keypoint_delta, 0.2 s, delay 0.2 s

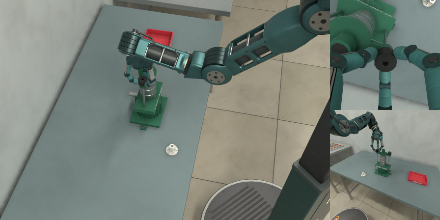R -78 1109 985, 0 100 0, -32 0 -95, 27, tips 0 -21 153, 20 11 153, -19 11 152. Base. Camera 1363, 0 79 61, 100 0 0

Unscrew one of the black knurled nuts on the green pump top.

R500500500468500482531500518t500517491i476487486m522487487 B500500500
